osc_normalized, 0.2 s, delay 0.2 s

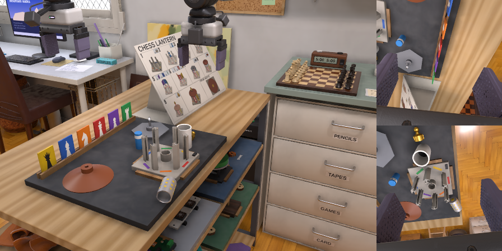R 441 83 276, 0 0 -100, 0 -100 0, 94. L 256 368 319, 0 0 -100, 0 100 0, 94. Base. Camera -357 -286 513, 80 41 -43, 45 -89 -2

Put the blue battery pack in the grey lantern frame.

[0.000, 0.000, 0.000, 0.000, 0.000, 0.000, -1.00, 0.000, 0.000, 0.000, 0.000, 0.000, 0.000, -1.00, 0.000, 0.043, -0.036]
